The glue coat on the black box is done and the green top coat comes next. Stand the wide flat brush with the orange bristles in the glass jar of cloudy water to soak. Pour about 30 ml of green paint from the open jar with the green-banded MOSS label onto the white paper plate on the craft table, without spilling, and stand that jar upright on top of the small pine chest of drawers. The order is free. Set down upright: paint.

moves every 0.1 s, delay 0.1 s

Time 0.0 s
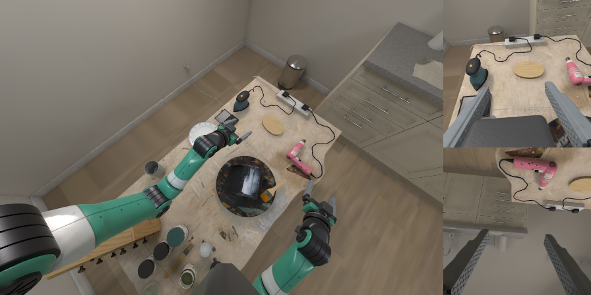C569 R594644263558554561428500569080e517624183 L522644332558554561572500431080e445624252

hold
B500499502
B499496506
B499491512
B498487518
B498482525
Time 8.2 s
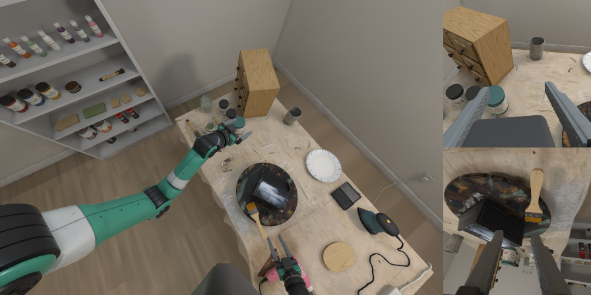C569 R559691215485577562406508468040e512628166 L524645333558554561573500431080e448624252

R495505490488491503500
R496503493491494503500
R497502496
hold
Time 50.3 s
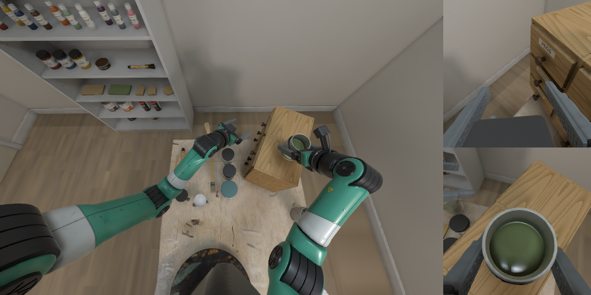C569 R567629298491580560599499515071e540602214 L526648333558554561572500431080e449627253

R512502440500509501500
R512502439500509501500
R513503440500509501500
R513505439499510500500
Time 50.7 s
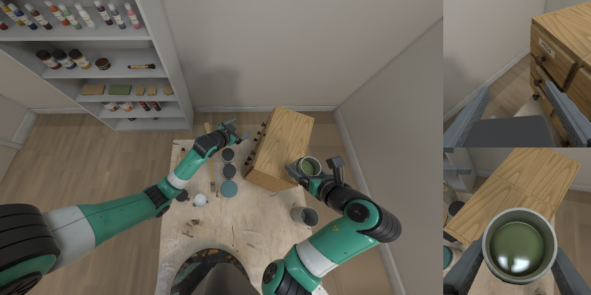C569 R572630275499579561600500503071e539613201 L526648333558554561572500431080e449627253

R513509440499511500500
R513516440500513500500
R513523441500515500500
R513527442500517500500
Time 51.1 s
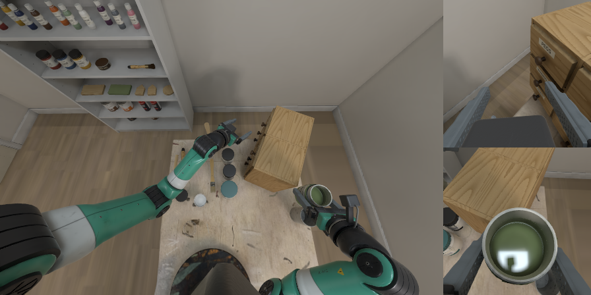C569 R576633256506579561599500490071e534622188 L526648333558554561572500431080e449627253

R513529444499518500500
R513530444499518500500
R513532442499519500500
R513532440500519500500
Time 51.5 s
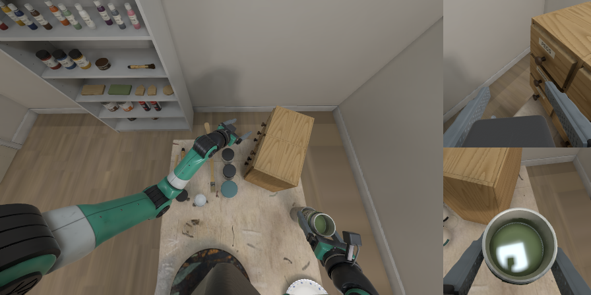C569 R581645234521580557594500466071e524628176 L526648333558554561572500431080e449627253

R513533440500519500500
R513532440500519500500
R513533440499519500500
R513532440499519500500
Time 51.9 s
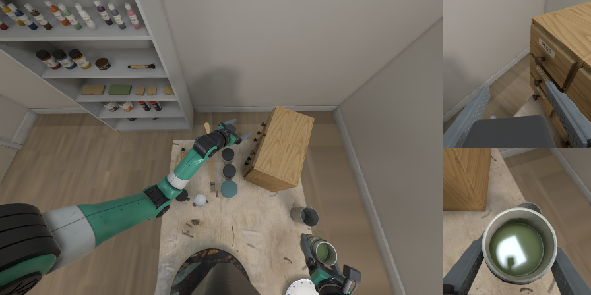C569 R585655215532579552585500448071e512631168 L526648333558554561572500431080e449627253

R514532439499520500500
R513532439500520500500
R513533439500519500500
R512532441499519500500
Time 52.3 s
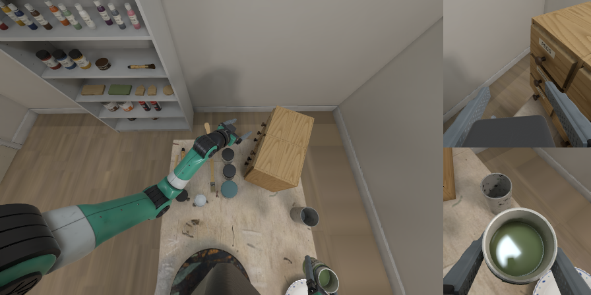C569 R590668191544579543569501428071e505631166 L526648333558554561572500431080e449627252

R512530443499518500500
R512529443499518500500
R512529444499518500500
R510525452499515500500
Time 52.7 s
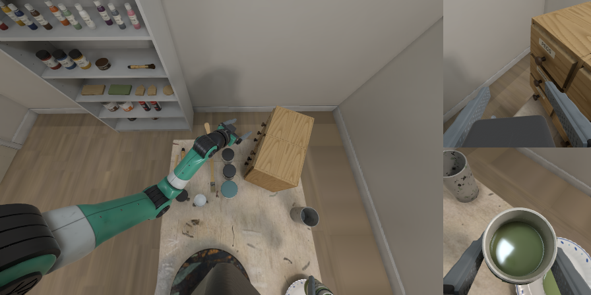C569 R594677174551579533554501416071e504631166 L526648333558554561572500431080e449627252

R507519463499512500500
R504510478
R502504490
hold
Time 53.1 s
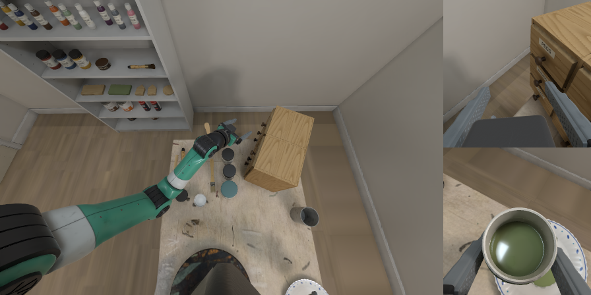C569 R596684162555580526543500409071e505631165 L526648333558554561572500431080e449627252

hold
hold
R500503500502502502500
R500507500505505503500
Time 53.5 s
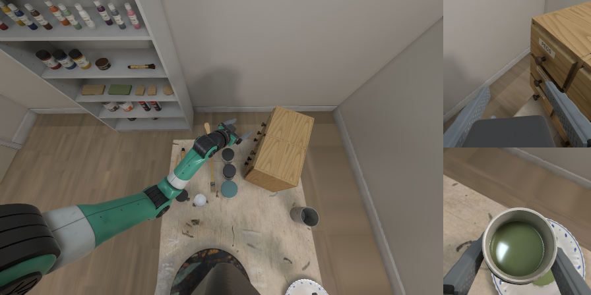C569 R596684162555580526542500409071e506631165 L526648333558554561572500431080e449627252

R499512499509508505500
R499515499512511507500
R498517498514513508500
R498517499515514508500
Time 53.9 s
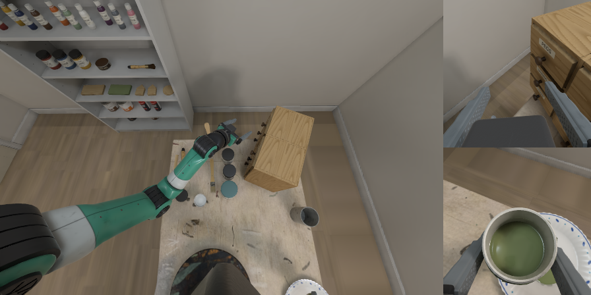C569 R596688161552580529533513406071e508631164 L526648333558554561572500431080e449627252

R499515498515514508500
R500511498515514507500
R502507498516514507500
R502505498516514506500
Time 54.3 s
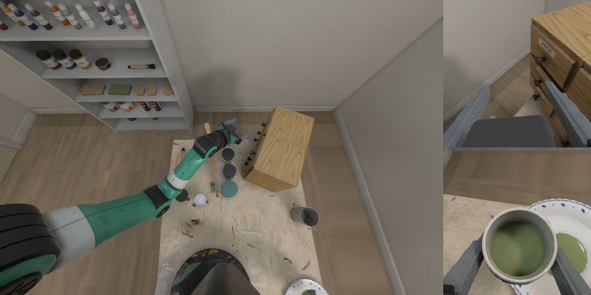C569 R596693161550579535514533407071e511631162 L526648333558554561572500431080e449627252

R503503498517514505500
R503503499517514504500
R504503500517514504500
R505503501517514503500
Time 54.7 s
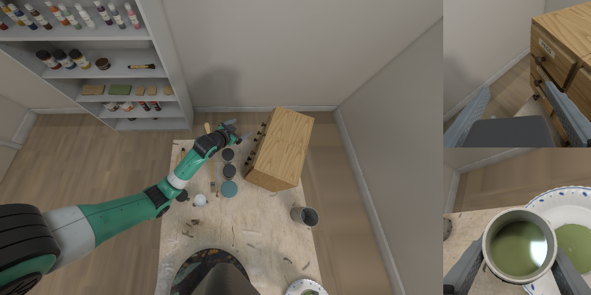C569 R597695161552574543496552415071e514631160 L526648333558554561572500431080e449627252

R506502501517514502500
R507502501517514501500
R508501501517513501500
R508501501517513500500
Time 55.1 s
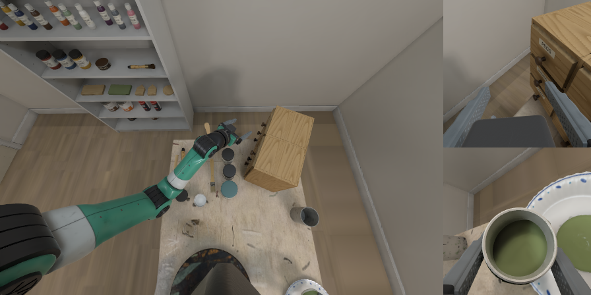C569 R599696161559564549480570432071e516630158 L526648333558554561572500431080e449627252

R508499501516512500500
R507499500514512499500
R506499499512510499500
R504500499510508499500
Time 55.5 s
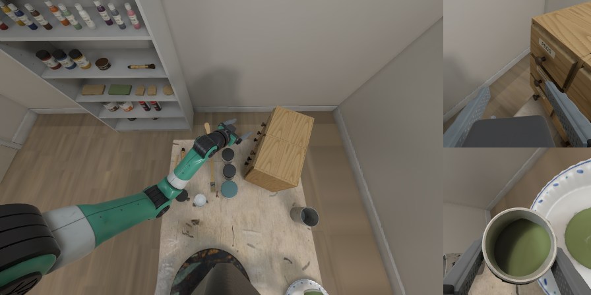C569 R602696161566556550472580447071e517630157 L526648333558554561572500431080e449627252

R504500499508506499500
R504500499507505499500
R504500499506505499500
R503500499506505499500
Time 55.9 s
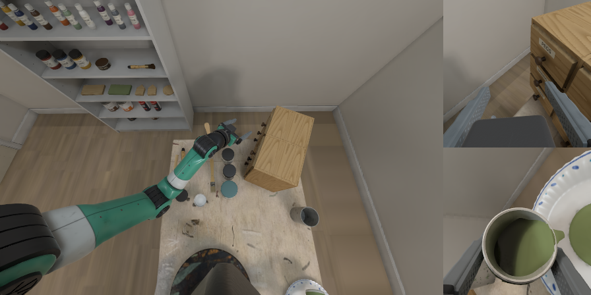C569 R603696161571550551470586458071e519629156 L526648333558554561572500431080e449627252

R502500499505505499500
R502499500504503499500
R501499500502502499500
hold
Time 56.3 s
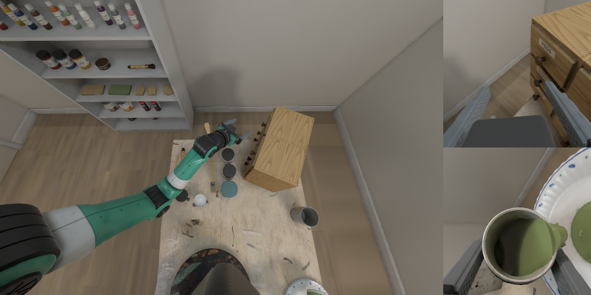C569 R604696161574546550469588465071e519629155 L526648333558554561572500431080e449627252

hold
hold
R500500500499499500500
R499500500497497501500
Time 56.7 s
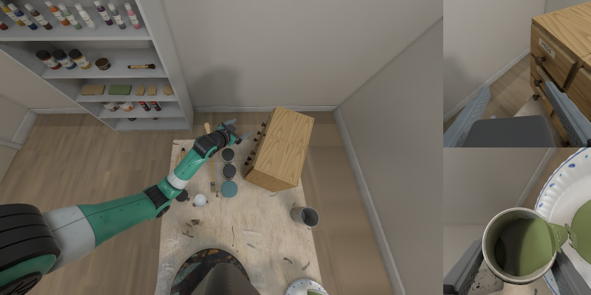C569 R604696161574546549469588465071e519629155 L526648333558554561572500431080e449627252

R497499500494495501500
R496499500492493501500
R495499501491492501500
R495500501490492502500
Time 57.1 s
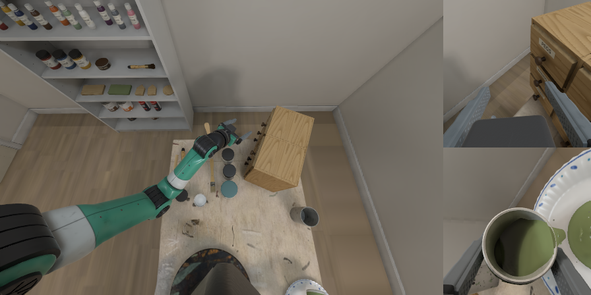C569 R603696161570551551471585456071e518630156 L526648333558554561572500431080e449627252

R495499501490492502500
R495500500490492502500
R494500499489491501500
R494500499487490501500
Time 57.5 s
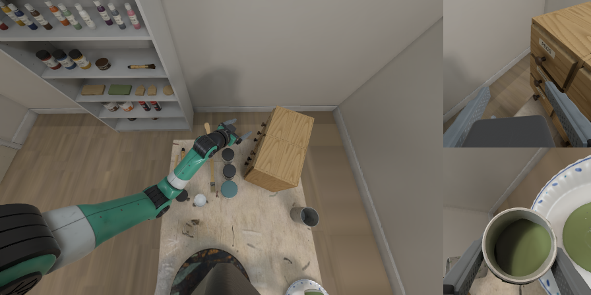C569 R601696161564558550473578444071e517630157 L526648333558554561572500431080e449627252

R493500499486489500500
R494499499486489500500
R494499498486488499500
R495498499485487498500
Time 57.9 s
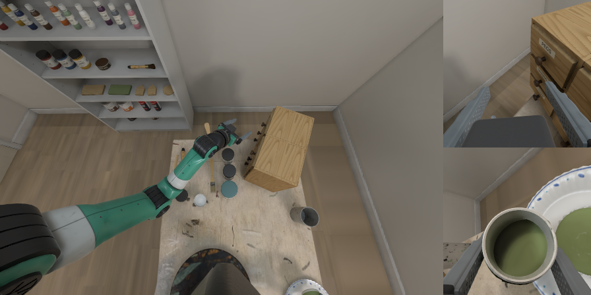C569 R599696161557566548481568429071e516630159 L526648333558554561572500431080e449627252

R495497500484487497500
R495496500484487497500
R496495500485488497500
R497494500485487496500
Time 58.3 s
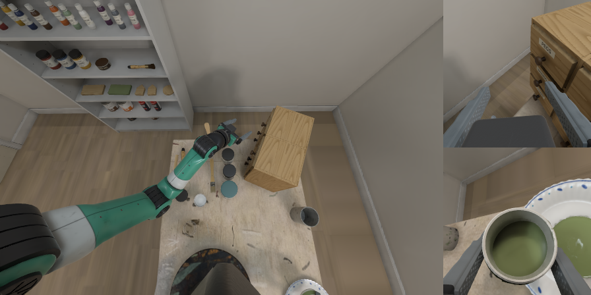C569 R597695161552574542498550414071e514631161 L526648333558554561572500431080e449627252

R497493501485487496500
R497492502484486495500
R499490501484487494500
R500488501485487493500
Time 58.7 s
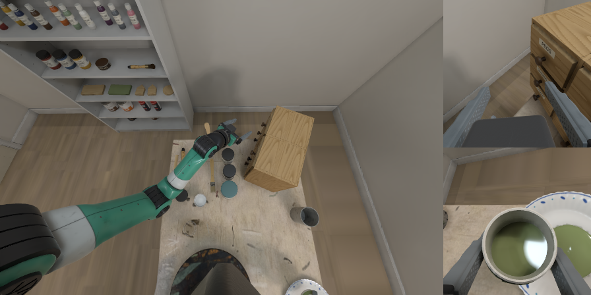C569 R596693161550579536513535407071e511631163 L526648333558554561572500431080e449627252

R501486501486487493500
R501485501486487492500
R502484501486487492500
R502484501487488492500
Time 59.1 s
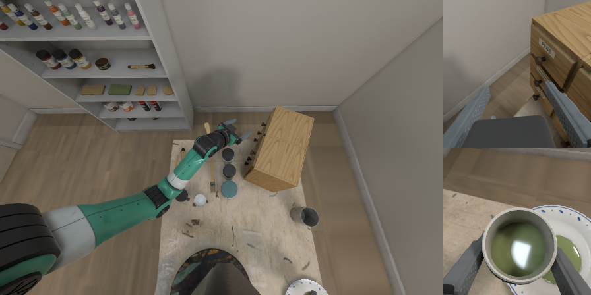C569 R596688161552580529532513406071e508631164 L526648333558554561572500431080e449627252

R502486501489490494500
R501490501492493495500
hold
hold
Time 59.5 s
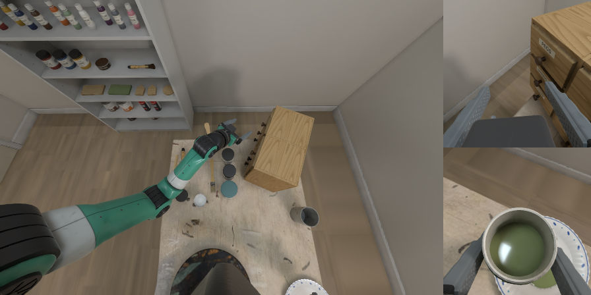C569 R597684162555580526541501409071e506631165 L526648333558554561572500431080e449627252

hold
R498494510500497500500
R496488521500493500500
R493480537500488500500
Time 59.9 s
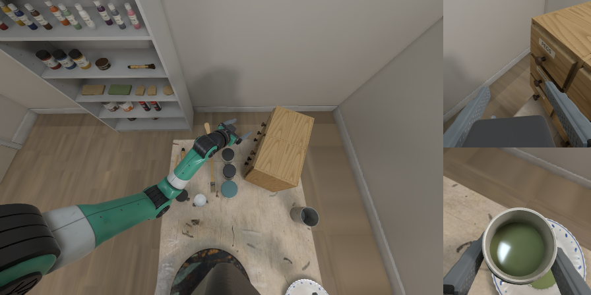C569 R596682165554580527545500411071e505631165 L526648333558554561572500431080e449627252

R491474548500485500500
R489470556500482500500
R488468560500481500500
R488467561501480500500
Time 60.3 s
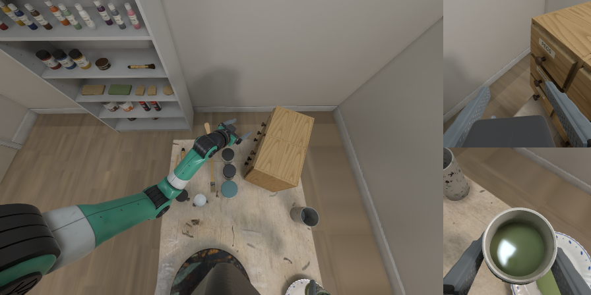C569 R593674180549580535559499419071e504631166 L526648333558554561572500431080e449627252

R488466561501480500500
R488467559501481500500
R488469557501482500500
R488469557501482500500
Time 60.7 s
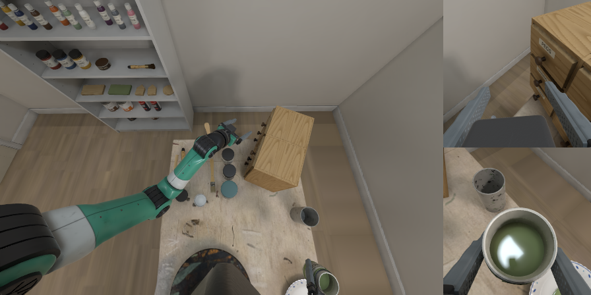C569 R588663201540580545576500435071e508631166 L526648333558554561572500431080e449627252

R488468559501481500500
R487466560500480500500
R487466561500480500500
R487466560500480500500
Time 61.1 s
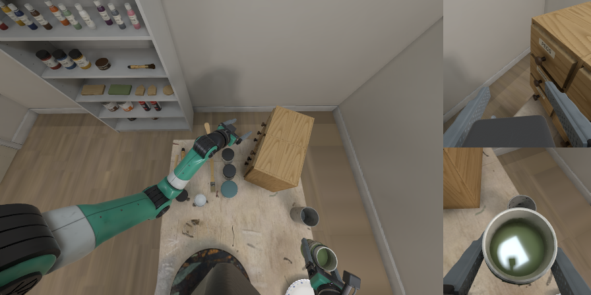C569 R583650224527580554590499456071e519630171 L526648333558554561572500431080e449627252

R487466560501481501500
R487466560501481501500
R487466560501481500500
R487468560500481500500
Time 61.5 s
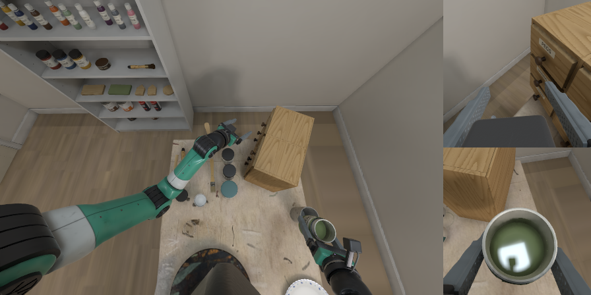C569 R579639245513580559598500478071e531625183 L526648333558554561572500431080e449627252

R487472559500482500500
R487479560500484500500
R487486560501487500500
R487493560501489500500
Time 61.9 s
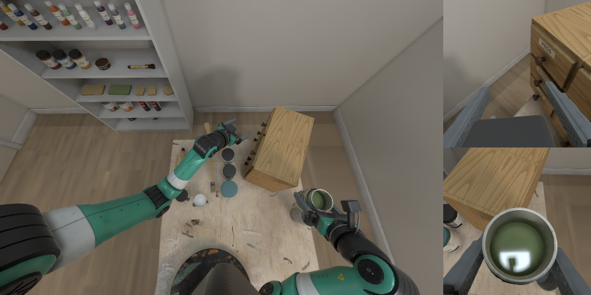C569 R574631263502580560600500496071e538616197 L526648333558554561572500431080e449627252

R488497560501490500500
R488499560501491500500
R489499560501491499500
R489499557501492499500
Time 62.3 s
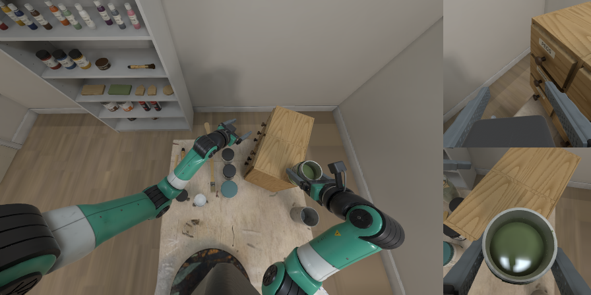C569 R570630285494580560600501509071e540607209 L526648333558554561572500431080e449627252

R490500554501492499500
R491503548500493500500
R493506541500494500500
R495511528
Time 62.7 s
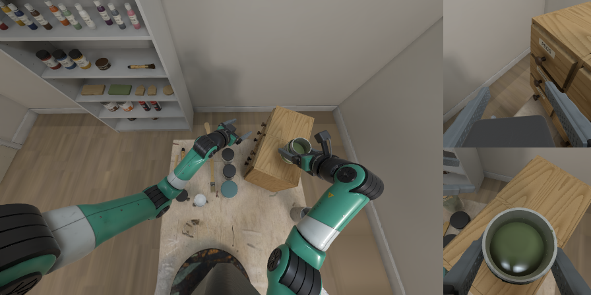C569 R566631303488580559598500519071e541594220 L526648333558554561572500431080e449627252

R498515515
R500517505
R501515501
R501511500
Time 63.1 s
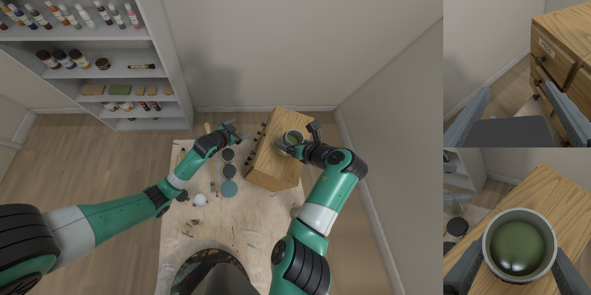C569 R565636309487580559598500521071e541591222 L526648333558554561572500431080e449627252

R501507500500499500500
hold
hold
hold
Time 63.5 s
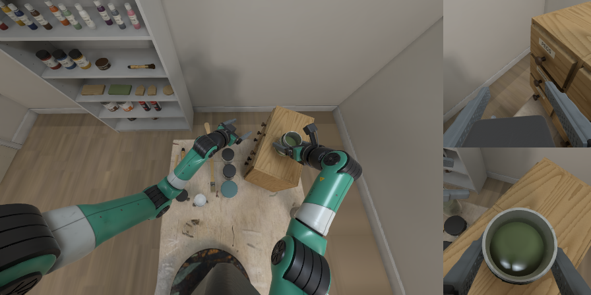C569 R565638309487580559598500522071e541591222 L526648333558554561572500431080e449627252

R500500500
hold
hold
hold
